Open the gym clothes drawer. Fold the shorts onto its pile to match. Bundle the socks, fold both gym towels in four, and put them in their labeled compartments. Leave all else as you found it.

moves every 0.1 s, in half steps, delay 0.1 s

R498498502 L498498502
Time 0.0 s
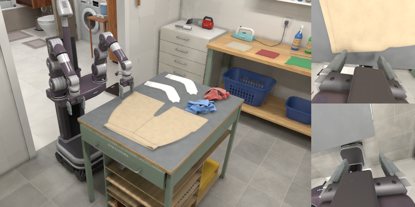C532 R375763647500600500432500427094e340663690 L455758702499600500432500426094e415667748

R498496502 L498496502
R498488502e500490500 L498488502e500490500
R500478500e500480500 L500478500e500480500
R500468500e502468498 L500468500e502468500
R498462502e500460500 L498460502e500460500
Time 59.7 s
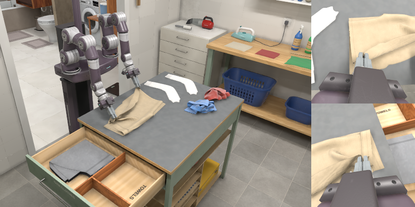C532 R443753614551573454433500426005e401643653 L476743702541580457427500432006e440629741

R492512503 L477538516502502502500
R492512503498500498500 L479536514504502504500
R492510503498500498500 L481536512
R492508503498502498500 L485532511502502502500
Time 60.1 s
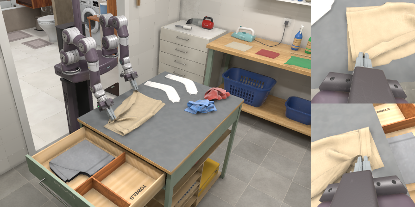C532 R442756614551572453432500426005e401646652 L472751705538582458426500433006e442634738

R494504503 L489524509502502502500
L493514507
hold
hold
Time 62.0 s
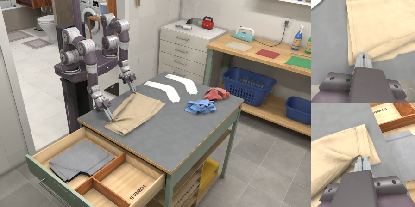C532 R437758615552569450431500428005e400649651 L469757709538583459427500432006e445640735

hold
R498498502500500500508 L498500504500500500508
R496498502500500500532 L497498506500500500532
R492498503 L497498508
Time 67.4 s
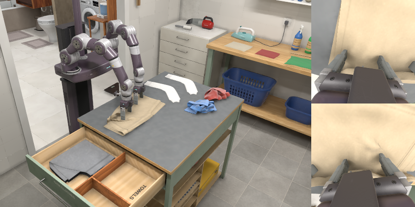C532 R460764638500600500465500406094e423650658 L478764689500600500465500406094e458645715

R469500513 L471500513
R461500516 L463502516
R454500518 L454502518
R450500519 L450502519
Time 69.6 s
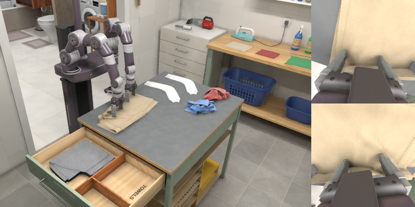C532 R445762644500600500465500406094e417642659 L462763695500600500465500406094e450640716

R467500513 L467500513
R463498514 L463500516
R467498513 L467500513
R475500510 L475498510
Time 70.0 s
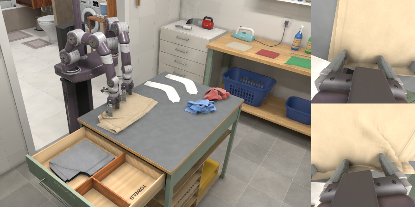C532 R438763647500600500465500406094e415641660 L455763698501600500465500406094e446639715

R484500505 L487500507
hold
hold
hold
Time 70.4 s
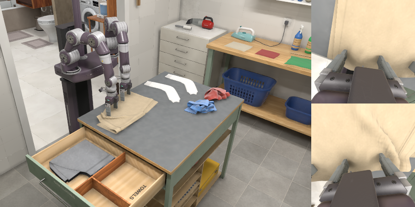C532 R435763647500600500465500406094e414640660 L453763699500600500465500406094e444638715

hold
hold
R500498502 L498498500
hold
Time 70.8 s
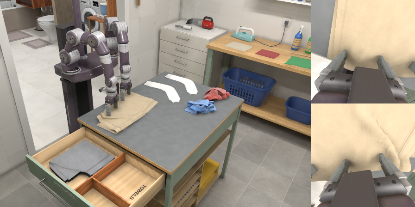C532 R435763647500600500465500406094e414640660 L453763699500600500465500406094e444638715

hold
R498498502
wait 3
R498490500e500494500 L500492502e500494502
R498478500e500480500 L500478502e500482502
R500464502e500466500 L498464502e500466502
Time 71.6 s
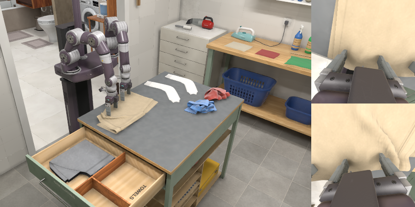C532 R435761647500600500465500406094e414639660 L453762699500600500465500406094e444638716

R500452502e498456500 L498452500e498454502
R498446502e496452500 L498448500e498452502
R498450502e498452500 L498448502e500452502
R498452502e500456500 L498452502e502454500
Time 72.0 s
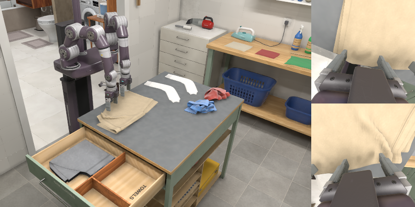C532 R435751648500600500465500406094e413630661 L453752698500600500465500406094e444629716

R500456500e502458498 L500456502e502458498
R498456500e502458498 L500458502e502458498
R498454500e500456498 L498454502e502456500
R498452502e500456500 L498452500e500454500
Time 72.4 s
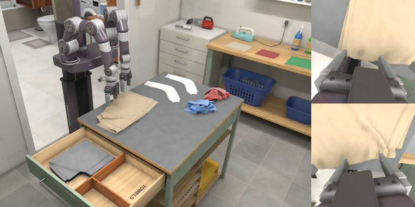C532 R435742647500600500465500406094e413621660 L453743699500600500465500406094e444619716

R498454502e502458500 L498454500e500456500
R498464502e506464497 L498464502e504466496
R500480502e506480495 L498480502e505480493
hold
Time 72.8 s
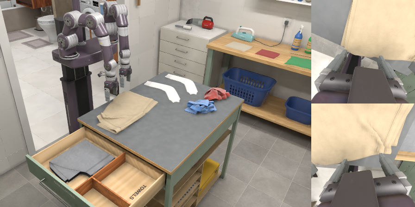C532 R435734648500600500465500406094e413612660 L453734699500600500465500406094e444610716

hold
hold
hold
hold
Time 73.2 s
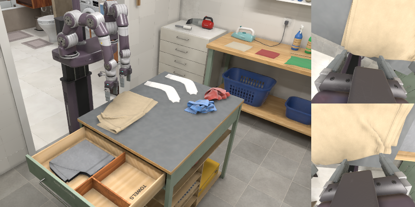C532 R436734648500600500465500406094e414611660 L453734698500600500465500406094e444610715

R497500510500504500500 L517498486500502500500
R496504520500506500493 L535498469500506498493
R495508531500508500500 L549502449498508496500
R495510537500510500494 L558504438497510494496
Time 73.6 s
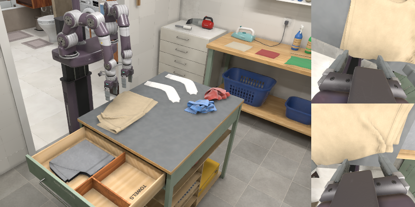C532 R435735650500600500463500407087e414611661 L458734694501600500463500407087e446611715

R498512538500512500500 L560504434497512494500
R498514538500512500496 L556504436497512494497
R497516536500512500500 L546506439497512494500
R501518536500510498500 L541510442497510494500
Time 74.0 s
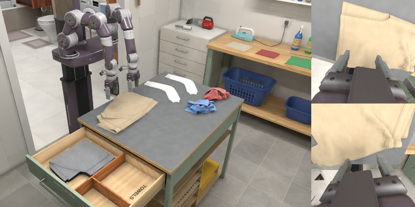C532 R435738658500600500455499411079e416613666 L470736680504600498455500411080e451616710

R503520536502508498500 L532514439495508494500
R505522536502506500497 L528520437495506494497
R505522536500506500500 L524524433495506494500
R507524535500506500500 L520530434498506496500
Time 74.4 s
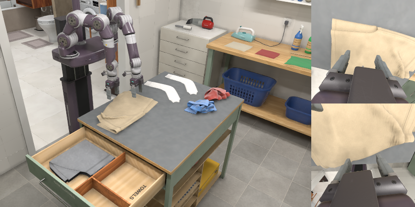C532 R436743665500600500450500414076e420617670 L477740667507600496450500413077e453624705

R509526535500506500500 L514534434498508496500
R509528533500506500497 L510536439495508494496
R509528527500506498500 L509536447495506494500
R506530524500506498500 L506538457496506496500
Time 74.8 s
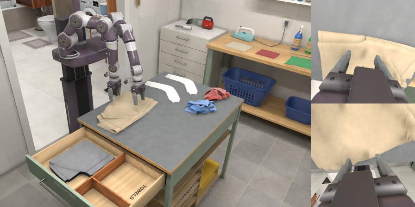C532 R438749672500600500446500416073e424622675 L481748654510599494446501416073e454636699

R504530518500506500500 L503538468496506496500
R503532512500504500500 L500536480
R503536508 L499538488498502498500
R503538506 L499540492
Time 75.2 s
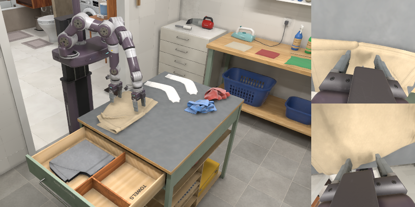C532 R439756675500600500443500418073e426629678 L481756648511599493443500418073e453647696

R500534504 L500534496
R500528502 L500526498
R498520502 L498520500
R498514502 L498516502
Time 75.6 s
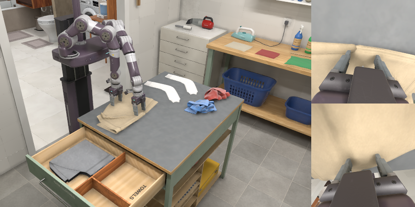C532 R440763676500600500443500418073e428636678 L482763647511599492443500418073e453655695

R498508502 L498510502500500500497
R498504502500500500497
R498504500
hold
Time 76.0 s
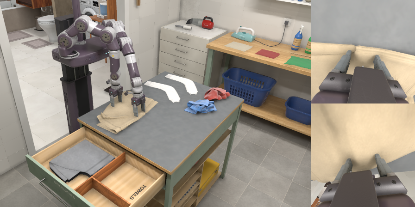C532 R440764676500600500443500418070e429638678 L482764647511599492443500418070e453658695

hold
L498504502
hold
L498504502500500500503
hold
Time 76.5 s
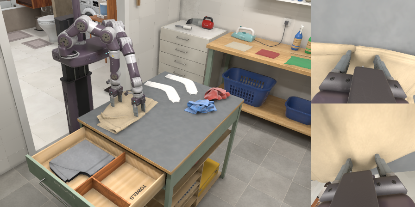C532 R440764676500600500443500418070e429638678 L482764647511599492443500418070e454658695

hold
L498504504500500500497
R498502500500502500495 L498504504500500500492
hold
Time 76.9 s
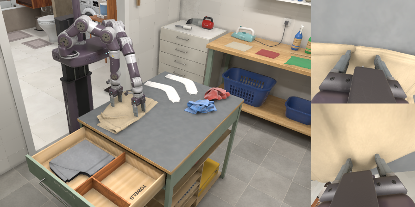C532 R440764676500600500443500418070e429638678 L482764647511599492442500418065e454658695

R498502500500500500500
hold
R498502502500500500493 L498504502500500500494
hold
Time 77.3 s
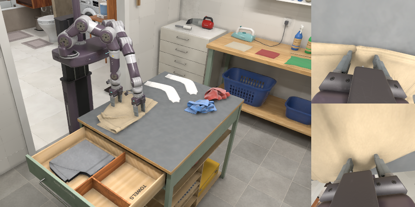C532 R440764676500600500443500418058e429638678 L482764647511599492442500418059e454658695

hold
hold
R498502500500500500494 L498504504500498500493
hold
hold
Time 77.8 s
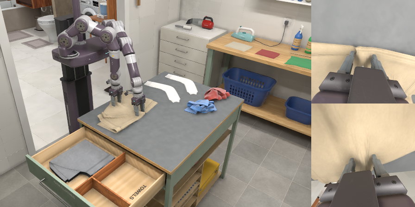C532 R440764676501600500443500418053e429638678 L482764647511599492443499418053e454658695

hold
R498504500500500500493 L498504502502500500493
hold
hold
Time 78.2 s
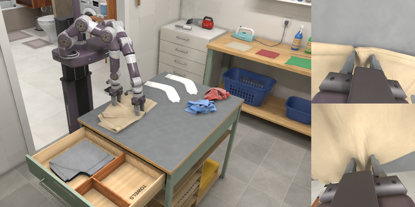C532 R440764676501600500443500418046e429638678 L482764647511599492443500418046e454658695

hold
R498502502500500502493 L498504504500500500494
hold
hold
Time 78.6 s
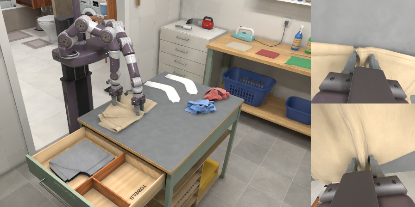C532 R440764676500600500443500418039e429638678 L482764646511599492443500418040e454658695

hold
R498502500500500500493 L498504504500500498493
hold
hold
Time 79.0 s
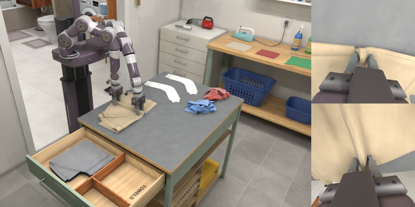C532 R440764676500600500443500418032e429638678 L482764647511599492442500418033e453658695

hold
R498504500500500500494 L498504504500500500493
hold
hold
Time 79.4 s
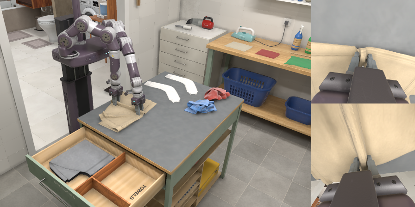C532 R440764676500600500443500418027e429638678 L482764647511599492442500418027e453657695

R498502502500500500493 L498504504502500500494
hold
hold
hold
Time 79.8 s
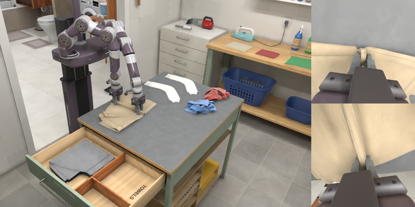C532 R440764676500600500443500418020e429638678 L482764647511599492442500418021e453658695

R498504500500500500493 L498504504500498500493
hold
L498504502500500500500
hold
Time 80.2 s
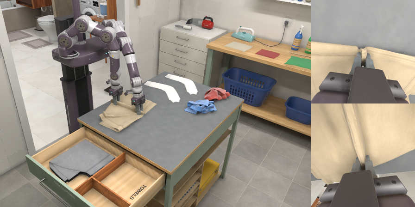C532 R440764676501600500443500418016e429638678 L482764647511599492443500418015e453657695

hold
R498504500500500502492 L498504504500500500493
R498504500500500502492 L498504504500500500493
R496504500500500500493 L498506502502500500494
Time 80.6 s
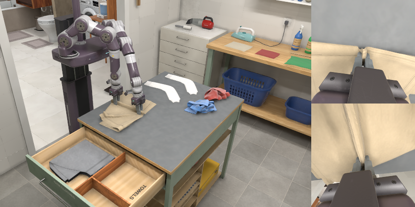C532 R440764676500600500443500418013e429638678 L481764647512599491443500418011e453657695

R496504500500500500493 L498506502502500502494
R496506500500500500494
L498506504500500500500
hold
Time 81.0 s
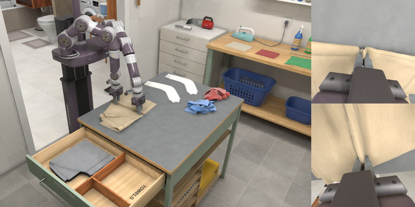C532 R440764676501600500443500418013e429638678 L482764647511599492443500418009e453658695

hold
hold
R496500500 L498500504
R496494500 L498494504
R496486500 L498486502
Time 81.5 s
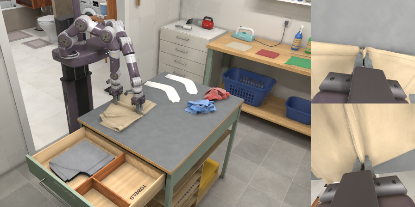C532 R440764676501600500443500418012e429637678 L481764647511599492443500418008e453657695

R496476502e484480503 L498474502
R496468502e480476504 L498468502
R496464502 L498462502
R498462502 L498460502
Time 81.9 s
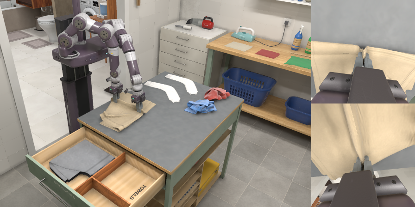C532 R440758676501600500443500418011e426633678 L481759647511599492443500418008e453653695

R498462502 L498460502
R498458502 L500458500
R498456502 L498454500
R496452502 L498450502500500502500
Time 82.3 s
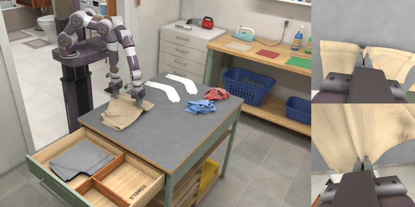C532 R440750676501600500443501418011e424626679 L481751647511599492443500418008e453645695

R496448502 L498446502502500502500
R498444502 L498442502502500504500
R496442502 L496438502
R496438504 L496434502502500502500
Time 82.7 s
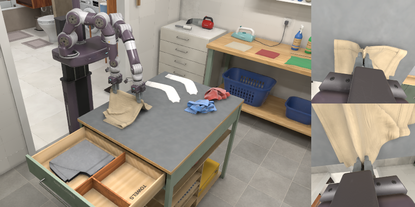C532 R440739676501600500443501418011e420616679 L481740647509599493443500418008e453636697

R496434504 L496430504502500502500
R496428504 L496426504502500504500
R494430505 L496426502
R496442502 L496438502
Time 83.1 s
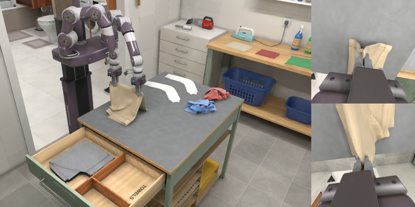C532 R439725676501600500443501418011e413604681 L480726648508600494442500418008e452625699

R496458502 L498454502502498502500
R498478502 L500476502
L500490500500500500500
hold
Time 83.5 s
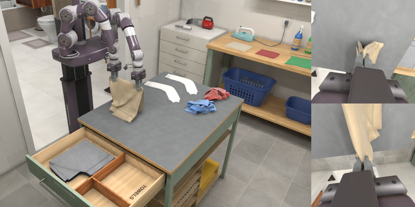C532 R439718677501600500443500418011e407598682 L480718648507600496443500418008e451620701

hold
R498498502 L498498502
hold
hold
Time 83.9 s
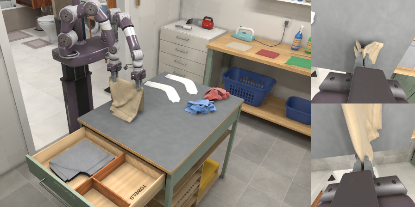C532 R439718677500600500443500418011e407598682 L480718648507600495443500418008e451619701

hold
hold
hold
hold
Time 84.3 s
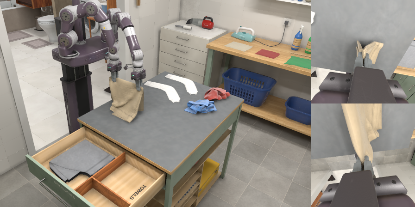C532 R439718677501600500443500418011e408598682 L480718648507600495443500418008e451619701

hold
hold
hold
hold
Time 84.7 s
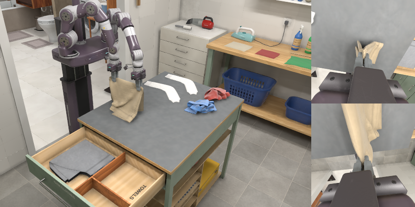C532 R439718677501600500443500418011e408598682 L480718648507600495443500418008e451619701

hold
hold
hold
hold
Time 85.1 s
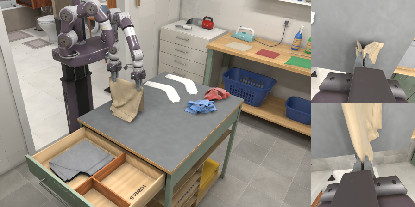C532 R439718677501600500443500418011e408598682 L480718648507600495443500418008e451619701

hold
hold
hold
hold
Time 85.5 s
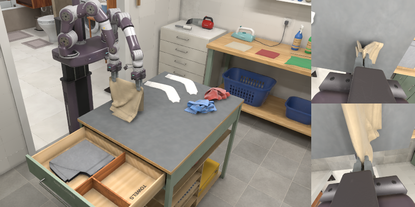C532 R439718677501600500443500418011e408598682 L480718648507600495443500418008e451619701

hold
hold
hold
hold
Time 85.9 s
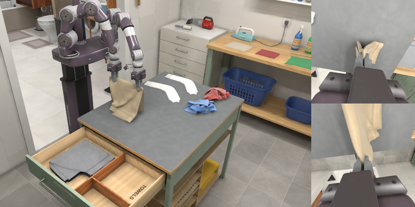C532 R439718677501600500443500418011e408598682 L480718648507600495443500418008e451619701

R498494502 L500494502
R496480502500498500500 L500480504500498500500
R494460501500496500500 L501460506500494502500
R492440501500492502500 L501438510500490502500
R492428499500488502500 L501426512502488502500
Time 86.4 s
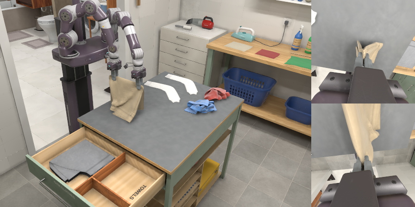C532 R438714676501600500444501417011e405595682 L480714648506600495444500417008e451617702

R490430499500488502500 L501426514502488502500
R492438497500488502500 L502434516502488502500
R491450495500488502500 L504446518502488502500
R493462493498486500500 L504460518502486504500
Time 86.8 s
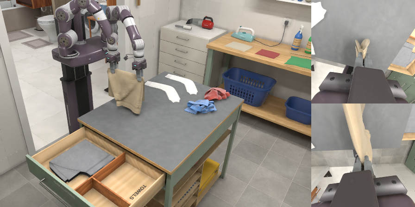C532 R437700676500600500451501413011e395587683 L481700651506600497451500413008e450608706

R493474491498480500500 L504472520500478504500
R493480489500474500500 L504480524500472502500
R493484485500470500500 L505482528500470502500
R492486483500470500500 L505484530500470502500
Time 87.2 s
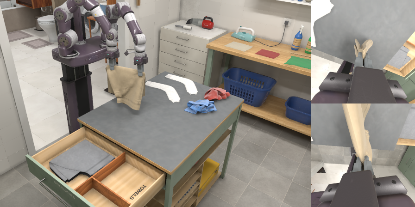C532 R436694673500600500464500407011e391584682 L482694655504600498465499406008e450604709

R494488480500470500500 L505486532500470502500
R496488478500472500500 L507488531502472504500
R498488476498472500500 L505488534502470504500
R498490476498470500500 L505490534500470502500
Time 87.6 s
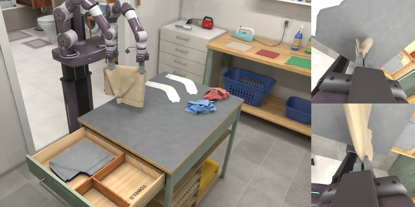C532 R435691669500600501485501401010e389583681 L483692661502600499485500401008e450601713

R500492476498470500500 L503492534500470502500
R502492478500470500500 L501492532500470502500
R502494478500470500500 L501494530500470502500
R504496482500472500500 L501496530500470502500
